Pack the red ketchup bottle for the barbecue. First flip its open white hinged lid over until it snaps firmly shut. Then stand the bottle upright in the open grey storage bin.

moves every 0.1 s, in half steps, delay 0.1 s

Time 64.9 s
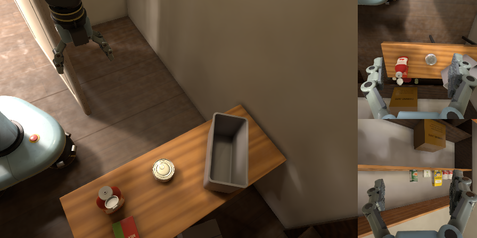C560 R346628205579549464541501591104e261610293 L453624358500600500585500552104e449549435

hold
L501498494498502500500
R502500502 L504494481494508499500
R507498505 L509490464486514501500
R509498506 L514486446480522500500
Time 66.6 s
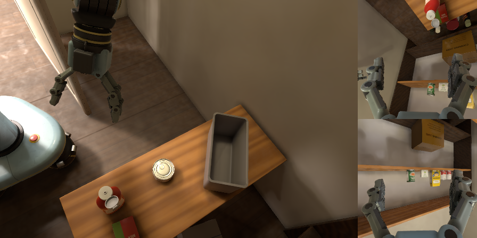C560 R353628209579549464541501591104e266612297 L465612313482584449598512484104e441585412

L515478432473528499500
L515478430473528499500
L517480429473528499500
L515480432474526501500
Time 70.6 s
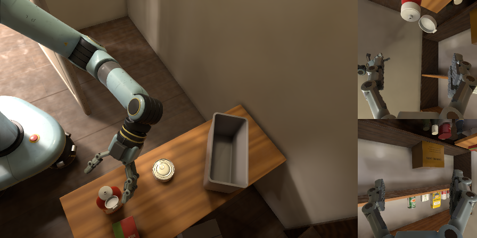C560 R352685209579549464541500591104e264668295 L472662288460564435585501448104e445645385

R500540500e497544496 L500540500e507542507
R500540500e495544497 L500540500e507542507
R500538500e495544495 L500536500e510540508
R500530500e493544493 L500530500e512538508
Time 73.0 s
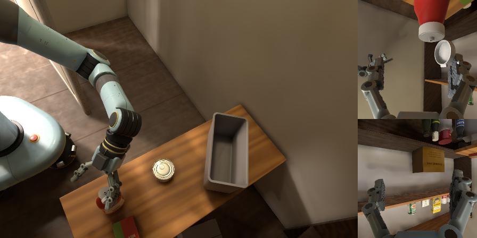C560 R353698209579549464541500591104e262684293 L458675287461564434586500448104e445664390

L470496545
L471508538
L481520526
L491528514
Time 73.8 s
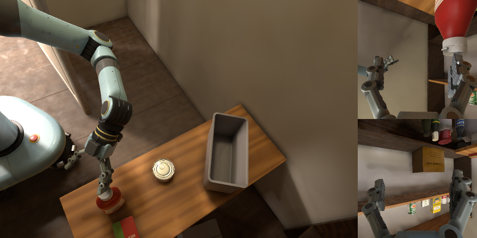C560 R353697209579549464541500591104e262684293 L452679296460564434585499448104e445658406

hold
L498510502
hold
L500504500
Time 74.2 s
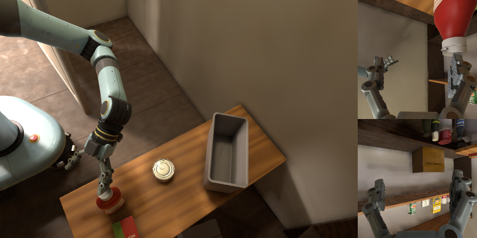C560 R352697209579549464541500591104e262684293 L452679296461564434585498448104e445658406

L502494498505504505500
L511486492505510505500
L531484482503518504500
L548490472500524502497
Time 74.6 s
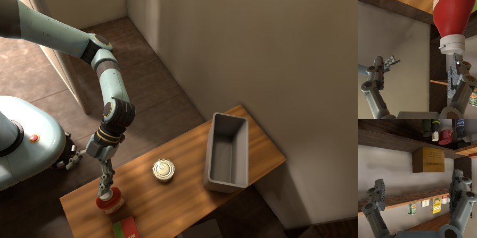C560 R353698209579549464541500591104e262684293 L453678295457565437583500444104e446659403

L559504466500528500500
L555522467500530500483
L535550479500528500500
L513572491502524500481
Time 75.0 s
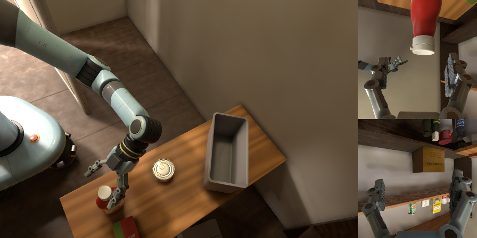C560 R353697209579549464541500591104e262684293 L465680289445564446570500429090e447662381

L502582500502518498500
L498576500502514498500
L498560502
L500540500
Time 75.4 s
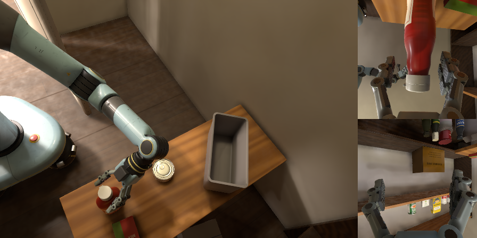C560 R353698209579549464541500591104e262684293 L466695288438564454560501420076e444664370

L500520502500500498500
hold
hold
hold
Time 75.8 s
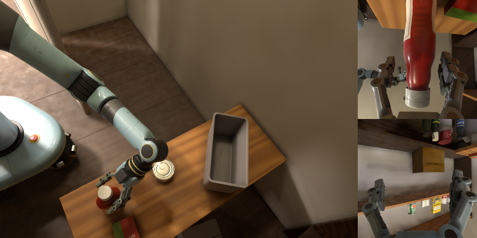C560 R353698209579549464541500591104e262684293 L466699288439564454560500420076e443665369

L500500500500500500462
hold
hold
hold
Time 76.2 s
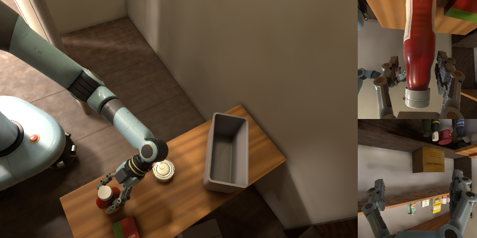C560 R353698209579549464541500591104e262684293 L466699288439564454560500420060e443665369

hold
hold
L500494500
L500478500
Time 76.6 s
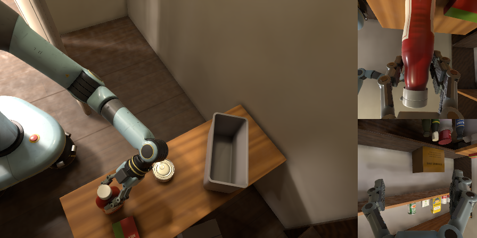C560 R353698209579549464541500591104e262684293 L466699288439564454560500420049e443665369

L504454501500498500500
L515426505500492498500
L529412513500484498500
L547424519498474500500
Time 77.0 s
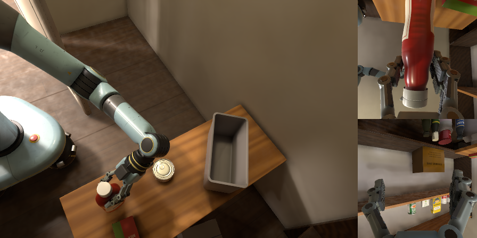C560 R353698209579549464541500591104e262684293 L468689289441565452563500423049e445664371

L562442525498464502500
L569456527500460502500
L569454527500460500500
L567456528500460498500
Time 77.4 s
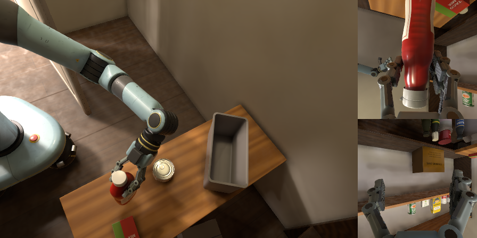C560 R353698209579549464541500591104e262684293 L480678294454564439580501440049e451657383

L567456528500460498500
L565456528500460500500
L565456528500460500500
L565456528500460500500
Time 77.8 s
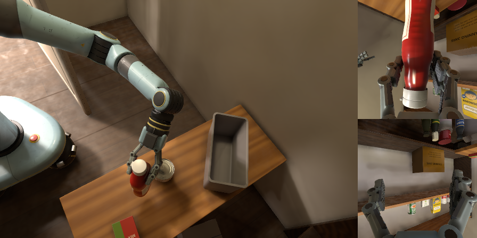C560 R353698209579549464541500591104e262684293 L493669299473564428594500466049e455649396

L565456528500462500500
L567456530500462498500
L567456530500460498500
L567456532500460500500
